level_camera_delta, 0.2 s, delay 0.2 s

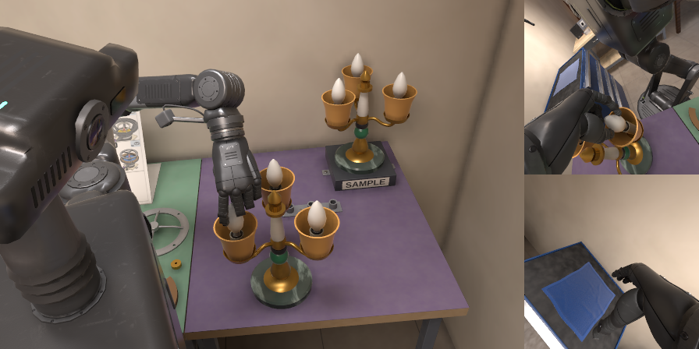R 306 300 -105, 0 100 0, 93 0 37, 96, tips 15 -12 123, 21 106 124, 4 106 125, -13 107 122, -28 104 102. L -97 544 573, 0 100 1, -19 -1 98, 4, tips 0 -34 124, 31 -61 125, 6 -45 69, -10 -42 62, -21 -41 55. Base. Camera 811, -5 62 78, 100 8 0

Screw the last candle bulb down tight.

R501500500 L501501500500500500514t510510500i490490500m500500499r500500499l500500500 B500500500
